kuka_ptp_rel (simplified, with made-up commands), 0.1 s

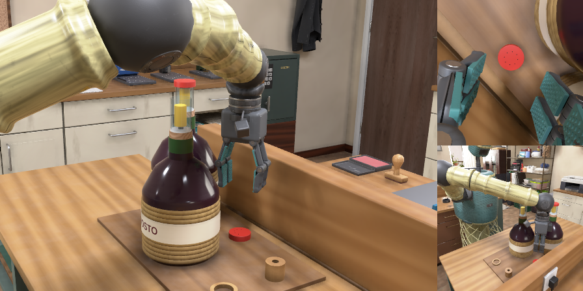R joints 119 25 55 81 -60 -74 9, 863 -108 139, 0 0 -100, -58 82 0, 62. Torso joints 517. Camera 246 -979 516, 52 81 -28, 85 -53 2

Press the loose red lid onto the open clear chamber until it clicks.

PTP_REL {A1 -1.29, A2 0.00, A3 -0.37, A4 0.33, A5 -0.95, A6 1.39, A7 0.43}
